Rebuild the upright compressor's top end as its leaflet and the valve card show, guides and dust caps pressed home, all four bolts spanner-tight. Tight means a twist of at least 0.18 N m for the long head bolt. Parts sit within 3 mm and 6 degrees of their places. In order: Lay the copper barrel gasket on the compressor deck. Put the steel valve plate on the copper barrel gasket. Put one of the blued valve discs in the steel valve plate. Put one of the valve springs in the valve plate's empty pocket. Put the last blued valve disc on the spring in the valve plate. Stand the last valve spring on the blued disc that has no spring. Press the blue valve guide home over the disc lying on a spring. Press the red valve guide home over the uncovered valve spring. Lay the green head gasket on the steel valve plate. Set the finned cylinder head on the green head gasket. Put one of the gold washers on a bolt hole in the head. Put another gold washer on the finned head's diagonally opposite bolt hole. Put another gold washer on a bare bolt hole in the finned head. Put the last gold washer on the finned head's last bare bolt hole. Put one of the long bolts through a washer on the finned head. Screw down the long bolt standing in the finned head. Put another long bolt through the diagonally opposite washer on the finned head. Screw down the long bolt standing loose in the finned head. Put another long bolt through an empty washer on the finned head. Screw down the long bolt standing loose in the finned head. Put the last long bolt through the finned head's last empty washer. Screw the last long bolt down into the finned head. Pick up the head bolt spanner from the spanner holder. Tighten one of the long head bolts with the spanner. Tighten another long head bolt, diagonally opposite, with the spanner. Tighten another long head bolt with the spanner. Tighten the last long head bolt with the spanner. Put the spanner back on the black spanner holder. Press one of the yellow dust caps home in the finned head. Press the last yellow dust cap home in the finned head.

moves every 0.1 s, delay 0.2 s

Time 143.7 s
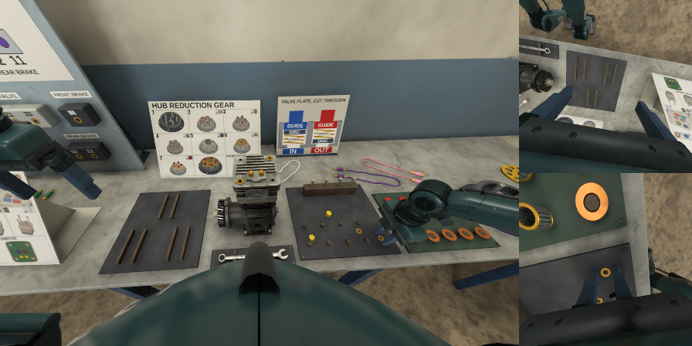C545 R595632311500600500506500400024e632544254 L410562299500600500400500500110e365535245 E500546

hold
hold
hold
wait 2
R500489500
R499476500
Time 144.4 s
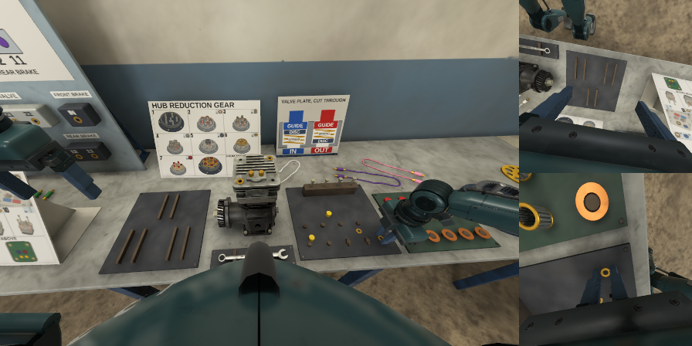C545 R595632311500600500506500400016e632544254 L410562298500600500400500500110e365535245 E500546

R494463501
R488457501
R477457503
R466460503e498494517
R459462504
